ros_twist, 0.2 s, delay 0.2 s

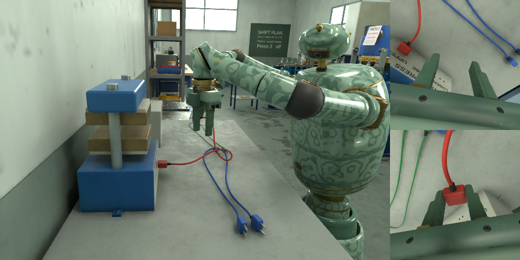R 570 -150 154, 20 -11 -97, 62 78 4, 33. L 598 212 202, -1 0 -100, -50 86 1, 50. Base. Camera 705 1002 441, -10 -95 -29, -99 10 3

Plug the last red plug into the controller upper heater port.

right_twist: {linear: {x: 0.147, y: -0.128, z: -0.146}, angular: {x: -0.21, y: -0.25, z: 1.16}}
right_gripper: {position: 0.023}
left_twist: {linear: {x: 0.000, y: 0.000, z: 0.000}, angular: {x: 0.00, y: 0.00, z: 0.00}}
left_gripper: {position: 0.050}
cmd_vel: {linear: {x: 0.000, y: 0.000}, angular: {z: 0.00}}
